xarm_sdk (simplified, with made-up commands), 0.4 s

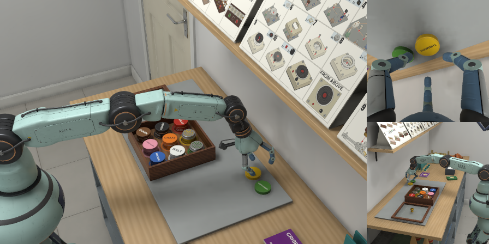R 770 -219 927, 32 -18 -93, 83 53 19, 70, tips 0 -43 147, 37 21 146, -37 21 147. Base. Camera 123 -1206 2052, 28 73 -62, 92 -39 -5
arm.set_servo_cartesian([769.9, -219.3, 927.2, 168.6, 18.5, 118.7])
arm.set_gripper_position(420)
arm.move_thumb(0.0, -43.3, 146.7)
arm.move_index(37.2, 21.3, 146.4)
arm.move_middle(-37.4, 21.4, 146.8)
base.move(0.0, 0.0, 0.0)

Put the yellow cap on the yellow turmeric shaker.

arm.set_servo_cartesian([772.1, -220.0, 895.7, 168.5, 18.6, 118.6])
arm.set_gripper_position(421)
arm.move_thumb(0.0, -43.6, 147.0)
arm.move_index(37.4, 21.4, 146.4)
arm.move_middle(-37.4, 21.2, 146.7)
base.move(0.0, 0.1, 0.0)
